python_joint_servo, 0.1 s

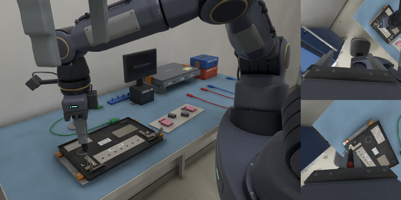R joints -64 77 -68 75 50 72 159, 503 57 125, 1 0 -100, 38 -93 0, 15. L joints -8 0 5 89 -20 95 12, 366 256 391, 0 0 -100, 0 -100 0, 110. Torso joints 570. Base. Camera 230 501 435, 20 -89 -40, -98 -21 -2
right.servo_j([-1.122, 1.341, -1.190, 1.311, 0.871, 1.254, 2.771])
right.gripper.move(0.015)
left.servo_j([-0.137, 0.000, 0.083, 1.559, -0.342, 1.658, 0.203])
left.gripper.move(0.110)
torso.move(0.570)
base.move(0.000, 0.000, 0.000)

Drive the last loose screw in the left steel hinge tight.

right.servo_j([-1.118, 1.325, -1.170, 1.309, 0.845, 1.248, 2.670])
right.gripper.move(0.000)
left.servo_j([-0.137, -0.001, 0.083, 1.559, -0.342, 1.658, 0.203])
